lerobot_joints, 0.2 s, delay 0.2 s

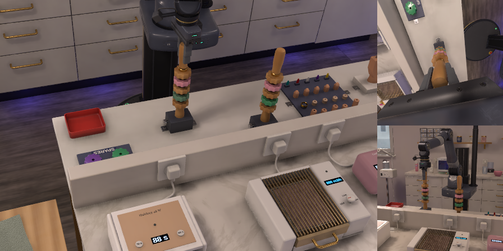R joints 8 35 65 0 80 -109, 564 -70 289, 0 0 -100, -98 -20 0, 30. Torso joints 508. Camera 1756 -375 1138, -71 20 -68, 21 97 7
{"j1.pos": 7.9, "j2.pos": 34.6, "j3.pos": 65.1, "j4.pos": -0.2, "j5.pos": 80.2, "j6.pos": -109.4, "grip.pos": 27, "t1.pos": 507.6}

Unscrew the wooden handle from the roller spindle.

{"j1.pos": 8.0, "j2.pos": 34.8, "j3.pos": 64.8, "j4.pos": -0.2, "j5.pos": 80.5, "j6.pos": -160.3, "grip.pos": 1, "t1.pos": 507.6}
